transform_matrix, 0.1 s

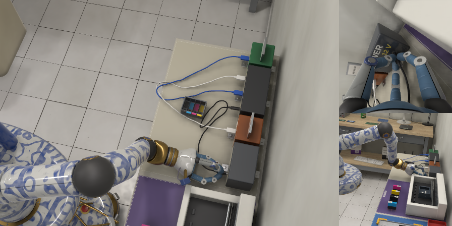R 592 343 41, 93 20 -31, -30 -8 -95, 4, tips 0 -7 144, 10 6 145, -10 7 146. Base. Camera 649 -55 1303, -21 37 -90, 91 41 -4
matrix: 0.214 -0.302 0.929 0.592 -0.977 -0.079 0.200 0.343 0.013 -0.950 -0.312 0.041; gripper: 0.004; thumb: 0.000 -0.007 0.144; index: 0.010 0.006 0.145; middle: -0.010 0.007 0.146
base: 0.000 0.000 0.000

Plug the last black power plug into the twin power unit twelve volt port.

matrix: 0.212 -0.304 0.929 0.600 -0.977 -0.080 0.197 0.343 0.015 -0.949 -0.314 0.040; gripper: 0.037; thumb: 0.000 0.019 0.125; index: -0.026 -0.015 0.110; middle: 0.027 -0.015 0.110
